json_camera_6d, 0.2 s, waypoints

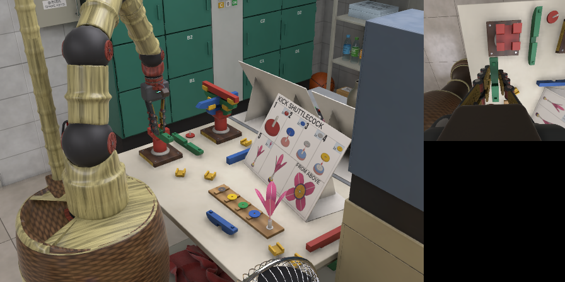R -197 -50 1808, 4 88 47, 82 -29 49, 19. Base. Camera 983, -3 -88 -47
{"arm": {"position": [-0.197, -0.050, 1.808], "rotation": [-0.572, -0.365, 0.735, 0.820, -0.292, 0.492], "gripper": 0.019}, "base": [0.000, 0.000, 0.000]}

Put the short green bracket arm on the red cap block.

{"arm": {"position": [-0.208, -0.081, 1.846], "rotation": [-0.573, -0.372, 0.731, 0.819, -0.295, 0.492], "gripper": 0.011}, "base": [0.000, 0.000, 0.000]}
